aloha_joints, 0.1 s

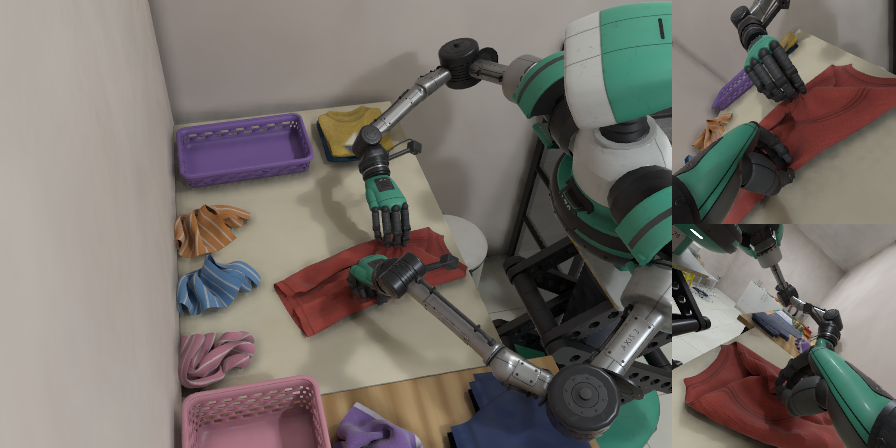R joints 68 70 -69 110 139 -55 -82, 429 -122 808, -4 47 -88, -7 88 47, 0, tips 16 46 121, 22 58 125, 4 54 124, -13 52 121, -28 53 109. L joints 77 38 -72 102 85 -57 -26, 501 -8 777, 2 -6 -100, -16 99 -6, 7, tips 15 -36 124, 21 -58 125, 4 -58 125, -12 -59 121, -28 -61 109. Torso joints 149. Base. Camera 746 785 1772, -14 -71 -69, -98 20 0
[1.342, 0.655, -1.248, 1.772, 1.483, -1.002, -0.448, 0.07, 0.015, -0.036, 0.124, 0.021, -0.058, 0.125, 0.004, -0.058, 0.125, -0.012, -0.059, 0.121, -0.028, -0.061, 0.109, 1.186, 1.215, -1.200, 1.916, 2.429, -0.967, -1.438, 0.00, 0.016, 0.046, 0.121, 0.022, 0.058, 0.125, 0.004, 0.054, 0.124, -0.013, 0.052, 0.121, -0.028, 0.053, 0.109, 0.149, 0.000, 0.000, 0.000]

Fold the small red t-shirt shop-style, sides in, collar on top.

[1.340, 0.653, -1.251, 1.769, 1.482, -1.002, -0.450, 0.08, 0.015, -0.036, 0.124, 0.021, -0.059, 0.126, 0.003, -0.059, 0.126, -0.012, -0.059, 0.121, -0.028, -0.061, 0.109, 1.185, 1.214, -1.201, 1.914, 2.429, -0.967, -1.439, 0.00, 0.018, 0.059, 0.115, 0.021, 0.045, 0.120, 0.004, 0.050, 0.122, -0.013, 0.052, 0.121, -0.028, 0.053, 0.109, 0.149, 0.000, 0.000, 0.000]
